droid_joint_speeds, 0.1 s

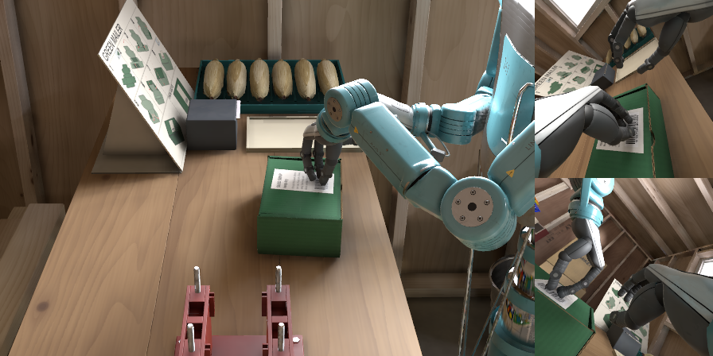R joints -1 22 -53 123 -81 -61 80, 412 -103 137, 84 -6 -53, 53 -5 85, 30, tips 15 24 124, 21 70 125, 4 70 125. L joints 46 18 -51 100 49 -72 -8, 458 -3 91, 2 -3 -100, -44 90 -3, 6, tips 15 -37 124, 21 -58 126, 4 -58 125. Torso joints 354. Base. Camera 565 1239 772, -1 -88 -48, -100 1 0

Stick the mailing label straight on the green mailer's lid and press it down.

[-0.01, 0.01, 0.01, 0.02, 0.01, 0.00, 0.00, 0.69, 0.000, 0.000, 0.000, 0.000, 0.000, 0.000, 0.000, 0.000, 0.000, 0.00, 0.00, 0.00, 0.00, 0.00, 0.00, 0.00, 0.93, 0.000, 0.000, 0.000, 0.000, 0.000, 0.000, -0.010, 0.001, -0.001, 0.000, 0.000, 0.000, 0.00]
